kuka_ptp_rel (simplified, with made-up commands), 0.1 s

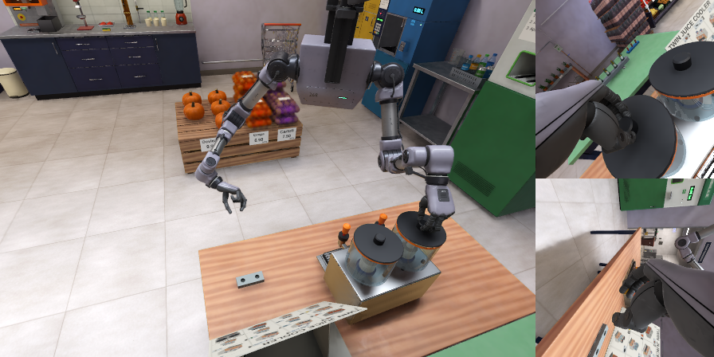R joints -6 38 85 99 -74 -156, 399 -341 133, 67 38 -64, -50 87 0, 36, tips 15 21 125, 23 72 125, 5 72 126, -11 40 66, -27 38 59. L joints 22 14 111 7 -96 12, 545 350 373, 0 0 -100, -98 -18 0, 23, tips 15 -26 124, 22 -63 125, 5 -65 125, -12 -43 56, -28 -40 51. Torso joints 569. Base. Camera 1217 -66 1038, -76 -12 -64, -19 98 3

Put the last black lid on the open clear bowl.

R: GRIP(36.1)
L: PTP_REL {A1 -0.36, A2 -0.12, A3 0.08, A4 -0.14, A5 0.26, A6 0.00}
L: GRIP(8.0)
